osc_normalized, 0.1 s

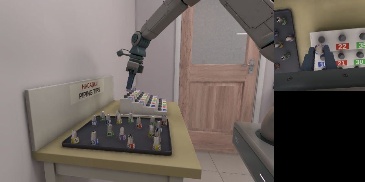R 605 -207 138, 25 5 -97, 14 -99 -1, 19. Camera 336 484 233, 31 -94 -16, -95 -32 -1

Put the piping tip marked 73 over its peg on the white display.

[-0.004, -0.148, 0.004, 0.000, 0.000, 0.000, 0.72]
